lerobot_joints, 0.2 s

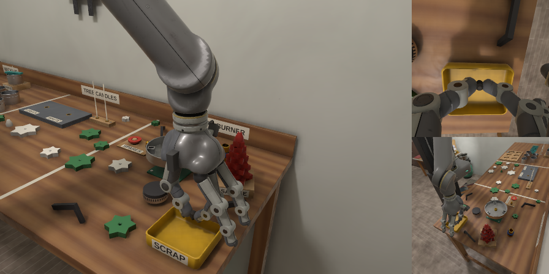R joints 4 27 -39 119 11 45 15, 431 -298 858, 1 -7 -100, 11 -99 7, 6, tips 0 -17 175, 30 95 176, 0 12 177, -30 96 176. Torso joints 686. Camera 65 -576 1239, 74 52 -43, 59 -80 5
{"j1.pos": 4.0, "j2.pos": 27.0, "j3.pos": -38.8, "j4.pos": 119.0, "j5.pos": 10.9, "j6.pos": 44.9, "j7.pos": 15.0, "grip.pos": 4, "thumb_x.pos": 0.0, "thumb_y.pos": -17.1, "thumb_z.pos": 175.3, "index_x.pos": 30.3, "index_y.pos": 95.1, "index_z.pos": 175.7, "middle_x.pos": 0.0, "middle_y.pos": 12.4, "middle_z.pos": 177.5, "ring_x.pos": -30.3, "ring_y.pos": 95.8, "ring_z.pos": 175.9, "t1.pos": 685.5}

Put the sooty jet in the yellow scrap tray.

{"j1.pos": 5.1, "j2.pos": 28.8, "j3.pos": -37.4, "j4.pos": 119.3, "j5.pos": 13.4, "j6.pos": 42.7, "j7.pos": 14.7, "grip.pos": 0, "thumb_x.pos": 0.0, "thumb_y.pos": -2.8, "thumb_z.pos": 169.6, "index_x.pos": 30.3, "index_y.pos": 94.9, "index_z.pos": 175.8, "middle_x.pos": 0.0, "middle_y.pos": -7.7, "middle_z.pos": 168.4, "ring_x.pos": -30.3, "ring_y.pos": 95.4, "ring_z.pos": 176.1, "t1.pos": 685.6}
